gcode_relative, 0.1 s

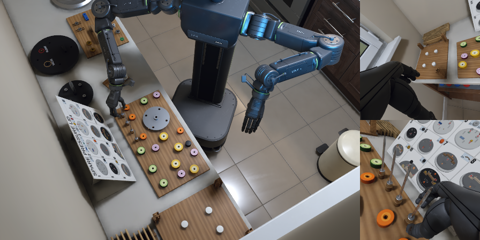R 506 -298 62, 6 29 -95, 98 -18 0, 40, tips 13 13 104, 20 65 106, 5 66 105, -9 34 55, -18 33 50. L 483 278 316, 0 0 -100, -100 0 0, 81, tips 13 10 103, 18 -89 104, 3 -90 105, -11 -90 102, -24 -88 86. Base. Camera 1185 221 1515, -45 -14 -88, -34 94 2

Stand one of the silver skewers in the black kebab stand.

T1 G91 G1 X0.0 Y1.3 Z-3.5 A0.0 B0.0 C0.0 S37.5
T1 M100 (thumb) -0.1 2.5 0.0
T1 M100 (index) 0.0 -3.1 0.0
T1 M100 (middle) 0.0 -2.6 0.0
